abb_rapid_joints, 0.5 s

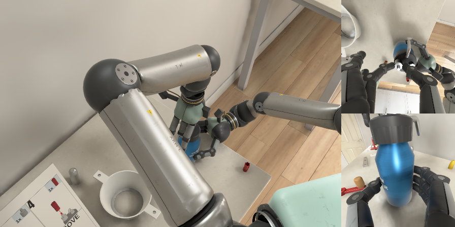R joints 57 12 -90 48 -31 62 120, 529 125 53, -29 95 -9, 96 29 0, 63, tips 0 -42 144, 23 38 146, 0 38 146, -23 38 146. L joints 121 26 -126 108 -61 19 -59, 512 146 180, 0 0 -100, 68 -73 0, 14, tips 0 18 145, 23 -78 145, 0 -14 146, -23 -77 145. Torso joints 803. Base. Camera -87 417 1139, 56 -20 -80, -28 -96 4
T_ROB_R: MoveAbsJ [57.4,11.8,-89.7,47.8,-31.1,62.1,120.0], vmax, fine, tool0;
T_ROB_R: g_MoveTo 62.5;
T_ROB_R: Set_thumb [0.0,-42.3,144.2];
T_ROB_R: Set_index [23.0,37.7,146.4];
T_ROB_R: Set_middle [0.0,38.0,146.5];
T_ROB_R: Set_ring [-23.0,38.2,146.3];
T_ROB_L: MoveAbsJ [120.5,26.2,-126.4,108.0,-60.9,19.2,-58.7], vmax, fine, tool0;
T_ROB_L: g_MoveTo 13.7;
T_ROB_L: Set_thumb [0.0,17.5,144.6];
T_ROB_L: Set_index [23.0,-77.6,144.9];
T_ROB_L: Set_middle [0.0,-13.9,146.1];
T_ROB_L: Set_ring [-23.0,-77.4,145.3];
Set_torso [802.8];
Set_base [0.0,0.0,0.0];

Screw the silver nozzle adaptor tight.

T_ROB_R: MoveAbsJ [57.4,11.8,-89.7,47.7,-31.2,62.1,120.1], vmax, fine, tool0;
T_ROB_R: g_MoveTo 48.0;
T_ROB_R: Set_thumb [0.0,-8.3,134.8];
T_ROB_R: Set_index [23.0,19.1,142.7];
T_ROB_R: Set_middle [0.0,19.2,142.8];
T_ROB_R: Set_ring [-23.0,19.2,142.7];
T_ROB_L: MoveAbsJ [120.7,25.9,-126.6,107.8,-60.6,19.5,-121.6], vmax, fine, tool0;
T_ROB_L: g_MoveTo 0.6;
T_ROB_L: Set_thumb [0.0,1.1,137.7];
T_ROB_L: Set_index [23.0,-77.7,144.5];
T_ROB_L: Set_middle [0.0,9.1,135.2];
T_ROB_L: Set_ring [-23.0,-77.3,145.4];
Set_base [0.0,-0.2,0.0];
